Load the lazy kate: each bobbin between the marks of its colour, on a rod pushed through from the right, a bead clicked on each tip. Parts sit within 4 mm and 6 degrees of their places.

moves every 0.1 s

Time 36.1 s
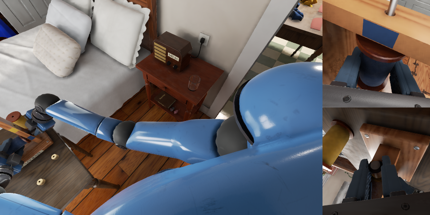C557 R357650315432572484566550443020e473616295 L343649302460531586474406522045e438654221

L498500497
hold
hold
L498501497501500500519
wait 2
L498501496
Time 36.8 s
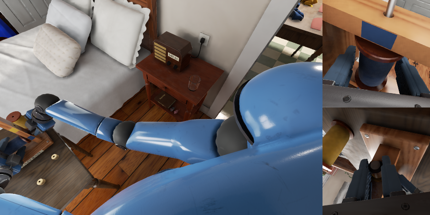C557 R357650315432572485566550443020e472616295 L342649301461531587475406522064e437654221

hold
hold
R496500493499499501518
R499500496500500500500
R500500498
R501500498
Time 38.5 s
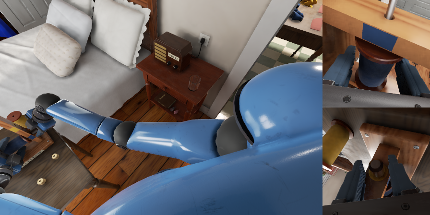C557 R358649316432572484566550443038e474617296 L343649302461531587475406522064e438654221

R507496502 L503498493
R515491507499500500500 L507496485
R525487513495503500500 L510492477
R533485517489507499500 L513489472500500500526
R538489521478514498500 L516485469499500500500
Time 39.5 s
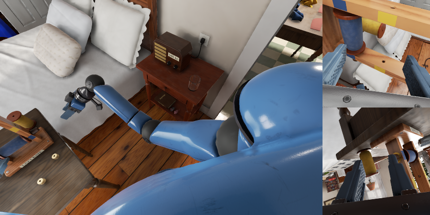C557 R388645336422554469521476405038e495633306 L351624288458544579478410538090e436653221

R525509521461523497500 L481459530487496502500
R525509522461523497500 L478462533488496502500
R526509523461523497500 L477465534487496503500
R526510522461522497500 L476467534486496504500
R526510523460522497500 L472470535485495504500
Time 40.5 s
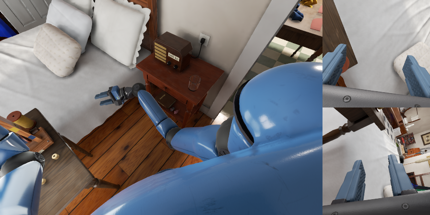C557 R418656364403522490476408530038e520645302 L322600329438574527476449583090e397616269

R527514526460521500500 L498534528475493508500
R528515527460521500500 L510544521475493509500
R529517526460521501500 L519549511477494509500
R528517527460521501500 L525549503479494510500
R528518526460521502500 L528549496480495510500
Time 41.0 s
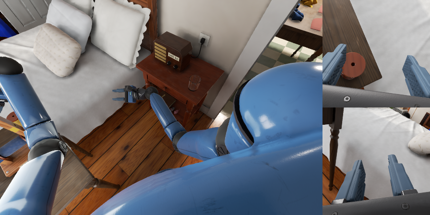C557 R433665379403521513503458591038e527648299 L331624338425565487470484594090e411617280

R528517526461521503500 L528546492482496509500
R523516520468517502500 L523536490486497507500
R516511513478512502500 L517525492490498505500
R508506506489507501500 L509514495
R502502501
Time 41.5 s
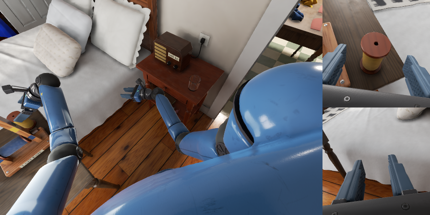C557 R443672388407526526527501596038e530649298 L340638335420553472467500594090e421624278

R500499499500500500500 L500500498500500500500
hold
R500500498 L499502498
L494510495
L488520493
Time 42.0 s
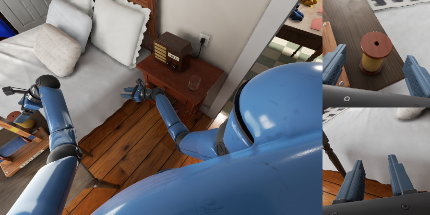C557 R443672388407526525526501596038e530649298 L338641334420553472467500594090e420625278

L484526492
L482528491
L483526491
L485522492500500500500
L489516494
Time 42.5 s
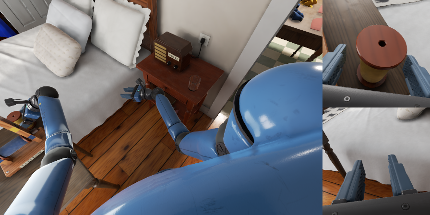C557 R443672388407526525526501596038e531649298 L329655331420553471466500594090e417625276

L493511495
L497505496
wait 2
L501500498500500500460
L501500498500500500460
L500500499500500500460
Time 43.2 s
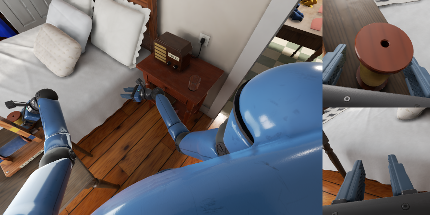C557 R443672388407526525526501596038e531649298 L328657330420553471466500594090e416625275

hold
L501499498500500500460
L501500497500500499460
L501500498500500500460
L500500498500500500490
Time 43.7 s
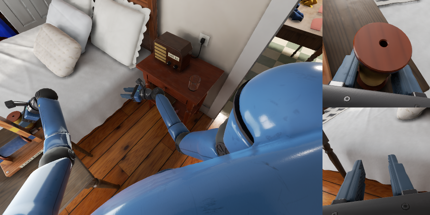C557 R443672388407526525526501596038e531649298 L328657330420553471466501594048e415624276

L500500498501500500490
L500500498501500500490
hold
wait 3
R501497497 L500492498
R502493495 L500482498501499500500
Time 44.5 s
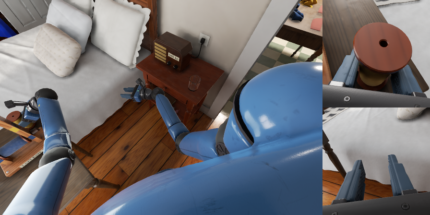C557 R443671388407526525526501596038e531649298 L328656330420553472467500594048e415624275

R504490492 L498469500508495498500
R505487490500499500500 L496459501516490496500
R506486490 L495458502525484494500
R506486490 L493462501531481492500
R505486490500500501500 L492466500533480491500
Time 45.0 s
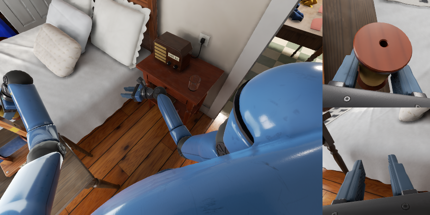C557 R445664383407526525526501597038e533651294 L325636332432569477446472579048e408616279

R505487490 L493470499533479491500
R505487490 L494473499532479491500
R505487490500499500500 L495474498532479491500
R505486490 L496477497532479491500
R505486490 L496478497533479491500
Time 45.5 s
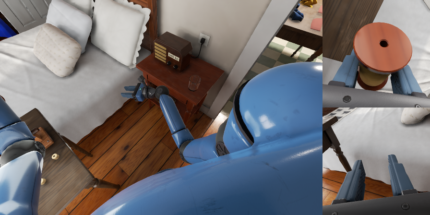C557 R448657378406526524525501597038e535652289 L322621332450587503416451524048e397610276

R505487490 L498479496532479490500
R505487489 L499480494532479488500
R505487490 L501480492532479487500
R505487490 L502479490531479486500
R505487489 L504479487530479485500
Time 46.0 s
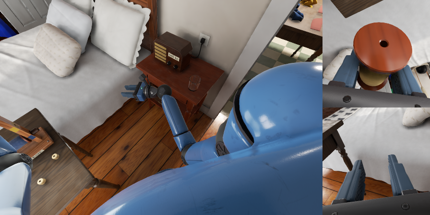C557 R451649373406526524525501597038e537653286 L322609329462584539410476463048e390613266

R505487490 L506477484530479483500
R506487490 L508476480530480480500
R506487489 L511476477529481478500
R505486490 L516479473528481476500
R505486490 L521481470527481473500
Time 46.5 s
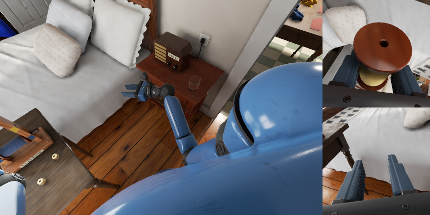C557 R454642368406526524525501597038e538654283 L327596318470567568434538435048e387620252

R505487490 L527487469525483470500
R505487490 L533494469523484467500
R505487489 L538502470521485464500
R505488490 L542509472519487462500
R505488490 L545515475515488459500
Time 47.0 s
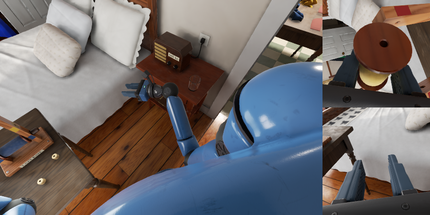C557 R457635363406526524525501597038e539654280 L346594302483549586496587450048e395634236

R506487490 L547518478512490457500
R506487490 L547519483509492457500
R505487489500501499500 L547519487507493456500
R504487489 L547518491505494456500
R504488489 L547517494503495456500
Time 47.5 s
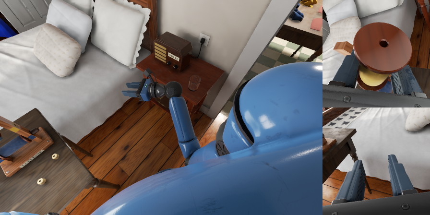C557 R460627358407527525526501597038e540654278 L372603293505539592570564469048e413646226

R505488490 L546515496502497455500
R505488490 L544512497501498457500
R504490491 L536509497500498465500
R503493493 L526506497500498475500
R502496496 L513503498500499486500
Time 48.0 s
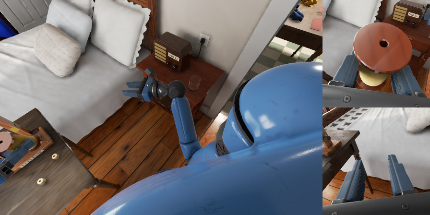C557 R462622354407527525526501597038e540654278 L392608292523528593596507474048e431652222

hold
hold
hold
hold
hold
B499501503
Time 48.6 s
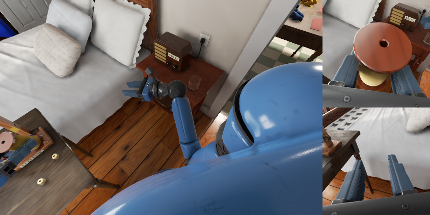C557 R462621354407527525526501597038e540654278 L394608292525527593597499474048e431653222

B498506511
B495512523
R497500497 B492519536
B489525547
B487529555
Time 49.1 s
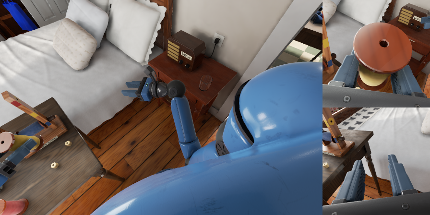C557 R460621353407526525526501597038e536654278 L392608292525527593597500474048e427653221

L494503496 B486532562
B485535568
B484537571
B483537573
B482537574
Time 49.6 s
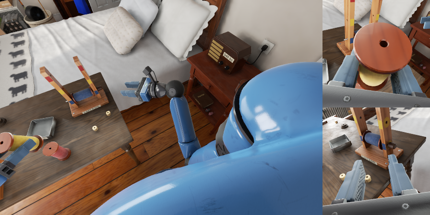C557 R459621354407527525526501597038e537654278 L392609292525527593597499474048e428653221

B483536572
B484534567
B486531560
B488527552
B490523542
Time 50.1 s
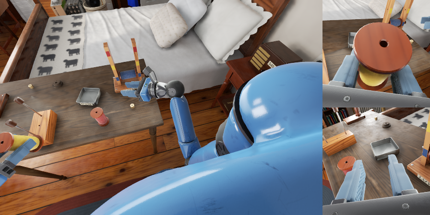C556 R460621355407527525526500597038e538655280 L392609293525526593597499474048e429653224

B492517531
B495511519
B498504508
hold
hold
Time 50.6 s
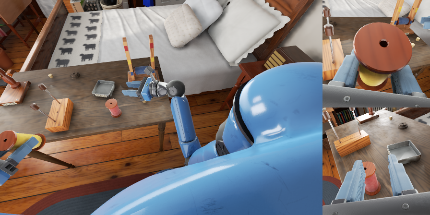C556 R461622356407527525526501597038e538655282 L393609295525526593597499474048e430653225

hold
hold
hold
hold
hold
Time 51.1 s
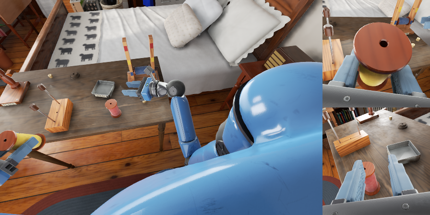C556 R461622356407527525526501597038e539655282 L393609295525526593597499474048e430653225

hold
R494499498508495499504
R486497495518489499500 L499501500
R477495492527484499500 L498502500500501500500
R472494490534480498500 L498502501
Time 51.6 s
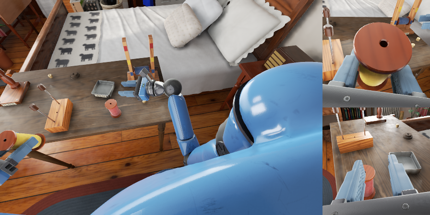C556 R455620354404523517511476596041e537654285 L393609295526527593596499474048e430653225

R470495489538478498500
R470496489539478499500 L499501500501500499500
R471496489539478500500 L498501500
R471497488538477500500 L498501500500501500500
R471499488538477501500 L499501500
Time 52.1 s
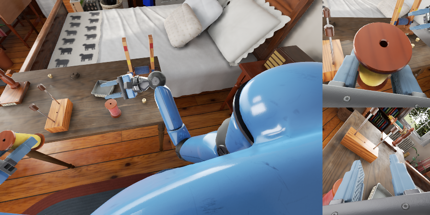C556 R438617348403522491476418552042e528651297 L392609295527526593596499473048e429653225

R472500489538477501500 L499502500
R473500490538477502500 L499502500500501499500
R473500490539477502500 L499501500
R473501490538477502500 L499501499
R473501491538477503500 L499501499501501500500
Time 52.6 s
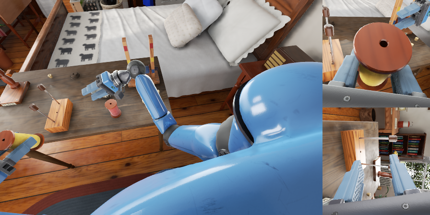C556 R424617343410533471472406480042e514643309 L391610295528526592596498472048e428653225

R474501491537476503500 L499500499
R475502492537476503500 L499500498
R475502493537476503500
R476502493537476503500 L501500498
R476501494536475504500
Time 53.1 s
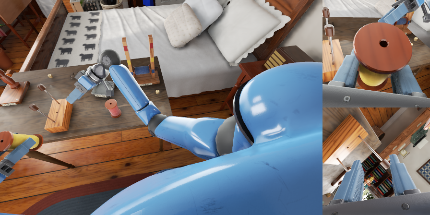C556 R408617338426556463507451413042e498633315 L391609294529525592596498471048e428653225

R476500495536474503500 L501500499
R476500495536474503500 L502500499
R476499495536474503500 L502500499
R478499496535473503500 L501499499
R479498496535473502500 L502499499500499501500
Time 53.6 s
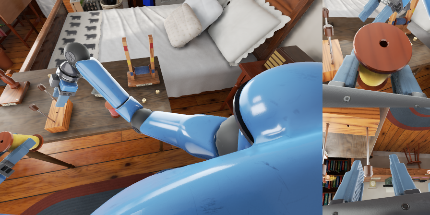C556 R395617336439575473554515417042e483621314 L391609294529525592596498471048e428653225

R479497496535473501500 L502500499
R480495495534472500500 L502500499
R482494495534471499500
R484494495534471498500 L501500499
R487494494533471496500 L502500499
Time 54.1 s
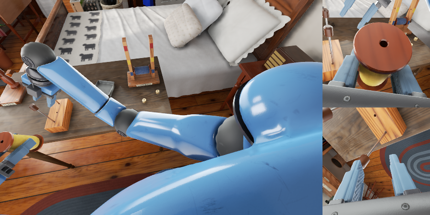C556 R384614333449586497585549480042e472612307 L392608293528525593596499472048e429653225

R488493493532471494500 L502500499500499501500
R489493493532471493500 L502500499
R489494493532471493500 L502500499
R489495493532471492500
R490495493530472491500 L501500500500499500500
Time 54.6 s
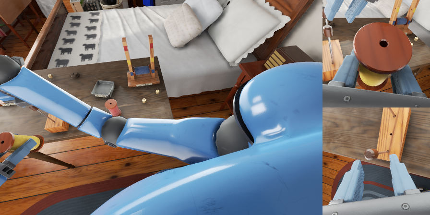C556 R377610329456586524580526554042e465607297 L393608293527526593596500473048e429653225

R492496494525478492500 L502500499
R494498496518484494500
R497500499509492497500
hold
R500501500500500500500
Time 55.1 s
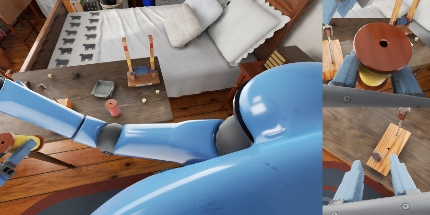C556 R374608328456582537564500576042e464608292 L394608293526526593596500473048e430653225

L501501500
hold
R501501500
R499505501500500501500
R496512503501500502500
R494517505
